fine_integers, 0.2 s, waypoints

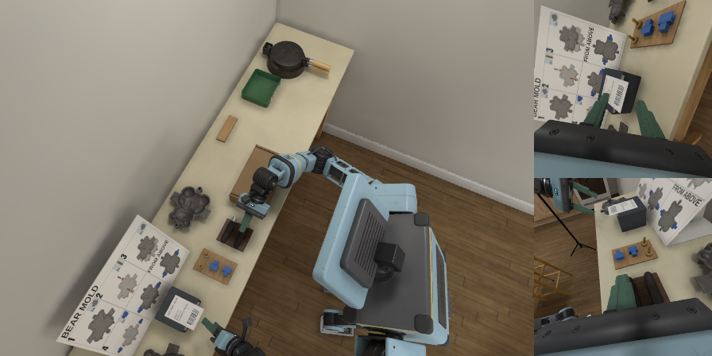R 583 -98 128, 26 75 -61, 95 -32 0, 0. L 623 242 117, 74 -40 -54, -55 11 -83, 48. Base. Camera 482 266 1399, 3 -42 -91, -98 -17 4
58298,-9809,12771,-19769,-14186,-9794,0,62316,24197,11734,-14161,19883,-11988,4819,0,0,0

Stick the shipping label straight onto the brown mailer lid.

58294,-9809,12773,-19770,-14188,-9793,0,62645,24736,11732,-13777,20025,-11858,4819,0,7,0
